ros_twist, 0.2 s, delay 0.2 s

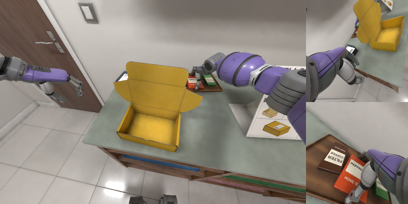R 706 -275 876, 0 0 -100, 100 -6 0, 96, tips 15 -25 115, 21 119 116, 4 119 117, -12 119 114. L 434 320 1023, 0 0 -100, -64 76 0, 39, tips 15 -20 124, 21 -74 125, 4 -74 125, -13 -75 122. Base. Head 0 50. Camera 161 0 1316, 64 0 -77, 0 -100 0

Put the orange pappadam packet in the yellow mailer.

right_twist: {linear: {x: 0.000, y: 0.000, z: 0.000}, angular: {x: 0.00, y: 0.00, z: 0.00}}
right_gripper: {position: 0.096}
right_thumb: {thumb_x: 0.000, thumb_y: 0.011, thumb_z: 0.011}
right_index: {index_x: 0.000, index_y: -0.015, index_z: 0.010}
right_middle: {middle_x: 0.000, middle_y: -0.016, middle_z: 0.015}
right_ring: {ring_x: 0.000, ring_y: -0.017, ring_z: 0.013}
left_twist: {linear: {x: 0.000, y: 0.000, z: 0.000}, angular: {x: 0.00, y: 0.00, z: 0.00}}
left_gripper: {position: 0.040}
left_thumb: {thumb_x: 0.000, thumb_y: 0.000, thumb_z: 0.000}
left_index: {index_x: 0.000, index_y: 0.000, index_z: 0.000}
left_middle: {middle_x: 0.000, middle_y: 0.000, middle_z: 0.000}
left_ring: {ring_x: 0.000, ring_y: 0.000, ring_z: 0.000}
cmd_vel: {linear: {x: 0.000, y: 0.000}, angular: {z: 0.00}}
head: {pan: 0.00, tilt: 0.00}
